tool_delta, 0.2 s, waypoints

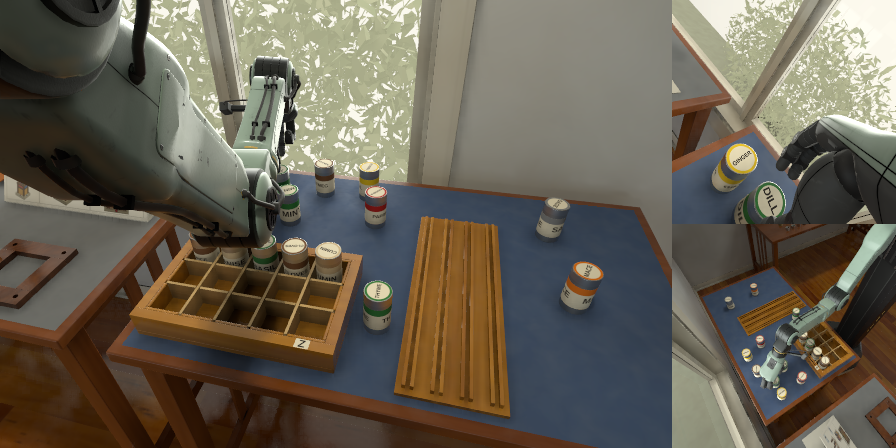R -155 500 907, -1 100 -1, -10 1 100, 57, tips 20 18 149, 31 94 150, 8 95 150, -14 48 79. Base. Camera 622, -2 61 79, 100 3 0

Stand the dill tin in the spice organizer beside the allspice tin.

R498500504499500500501t500500500i500500500m500500500r500500500 B500500500
